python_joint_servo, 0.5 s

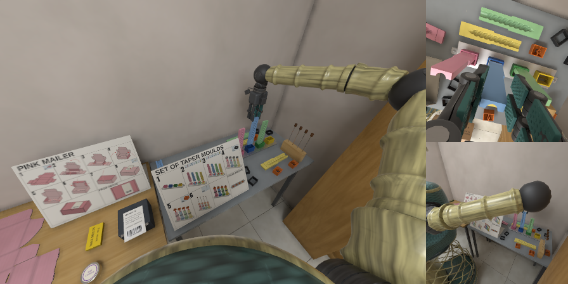R joints 119 48 56 89 -71 -80 15, 815 -357 274, 0 -1 -100, 32 -95 0, 34. Torso joints 606. Base. Camera 133 -13 721, 73 -11 -67, -15 -99 0
arm.servo_j([2.083, 0.843, 0.986, 1.558, -1.234, -1.405, 0.257])
arm.gripper.move(0.034)
torso.move(0.606)
base.move(0.000, 0.000, 0.000)

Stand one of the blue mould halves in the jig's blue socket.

arm.servo_j([2.066, 0.843, 0.971, 1.563, -1.243, -1.374, 0.256])
arm.gripper.move(0.029)
